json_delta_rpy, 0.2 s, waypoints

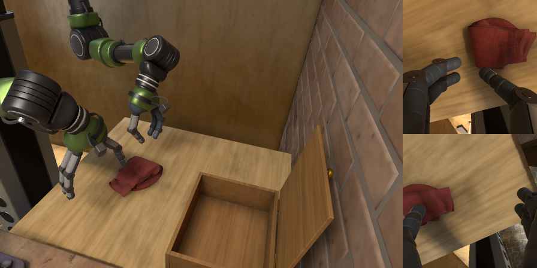R 413 -213 923, 8 0 -100, -46 -88 -4, 124, tips 0 -71 145, 12 70 147, -12 70 147. L 447 -14 913, 5 -1 -100, -41 -91 -1, 24, tips 0 21 146, 12 -20 147, -12 -20 147. Base. Camera 744 -613 1387, -18 80 -57, 96 27 7

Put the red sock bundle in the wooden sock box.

{"right": {"position": {"x": 20.5, "y": 93.4, "z": -5.8}, "rotation": {"roll": 0.0, "pitch": 2.6, "yaw": -2.6}, "grip": 0.98, "thumb": {"thumb_x": 0.0, "thumb_y": 0.5, "thumb_z": -0.3}, "index": {"index_x": 0.0, "index_y": 0.1, "index_z": 0.0}, "middle": {"middle_x": 0.0, "middle_y": 0.1, "middle_z": -0.4}}, "left": {"position": {"x": 9.0, "y": 108.5, "z": -1.3}, "rotation": {"roll": -1.5, "pitch": -4.0, "yaw": 13.4}, "grip": 0.20, "thumb": {"thumb_x": 0.0, "thumb_y": 0.7, "thumb_z": 0.2}, "index": {"index_x": 0.0, "index_y": -0.8, "index_z": -0.2}, "middle": {"middle_x": 0.0, "middle_y": -0.1, "middle_z": 0.0}}, "base": {"forward": -0.3, "left": -0.1, "turn_left": 0.0}}
